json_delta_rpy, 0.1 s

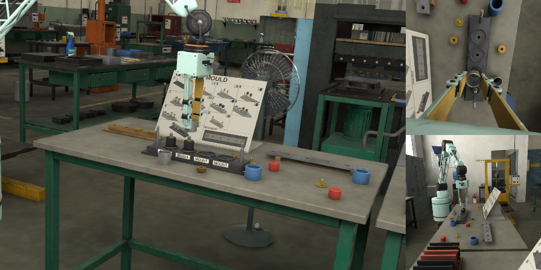R 433 -665 137, 0 0 -100, -100 7 0, 42. Base. Camera -1049 -1403 481, 88 41 -23, 44 -90 8

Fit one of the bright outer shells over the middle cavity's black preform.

{"arm": {"position": {"x": -5.6, "y": -0.4, "z": -6.8}, "rotation": {"roll": 0.1, "pitch": 0.0, "yaw": 0.8}, "grip": 0.19}}
